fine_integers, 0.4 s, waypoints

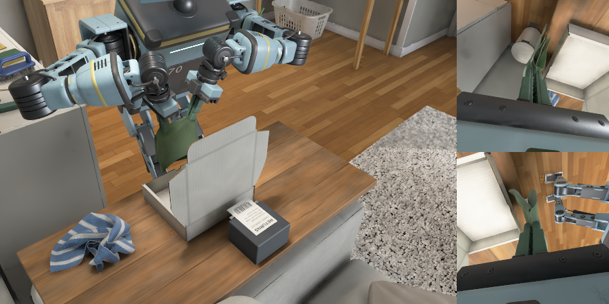R 385 -239 189, -15 16 -98, -99 -6 14, 3. L 377 -140 189, -11 -39 -91, 99 5 -15, 3. Base. Camera 1263 -703 866, -61 49 -62, 61 79 3
38517,-23941,18944,-22491,21523,3454,290,37702,-14044,18905,19666,21369,-5537,349,0,0,0

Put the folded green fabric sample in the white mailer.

38206,-28165,17405,-22532,21570,3399,0,37281,-18143,17350,19666,21366,-5523,0,12,-4,-1
